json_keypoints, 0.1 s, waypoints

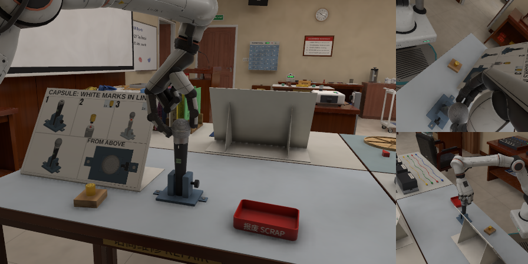R 614 9 201, 16 -30 -94, -44 83 -34, 46, tips 19 30 176, 33 97 178, 8 96 178, -14 60 80, -31 59 72. Camera 40 -477 364, 78 58 -23, 60 -80 3
{"arm": {"points": [595.1, 44.8, 314.1, 628.9, -18.6, 212.4, 599.6, 36.0, 190.0], "thumb": [19.2, 29.5, 176.5], "index": [33.4, 97.3, 178.3], "middle": [8.1, 96.1, 178.2], "ring": [-14.2, 60.3, 79.5], "little": [-31.0, 58.9, 72.3]}}

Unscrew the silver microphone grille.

{"arm": {"points": [596.2, 45.6, 313.6, 626.9, -22.2, 213.3, 598.9, 36.8, 189.0], "thumb": [19.7, 27.7, 176.6], "index": [33.4, 99.3, 178.3], "middle": [8.1, 98.1, 178.2], "ring": [-14.4, 60.7, 79.1], "little": [-30.4, 58.9, 72.3]}}
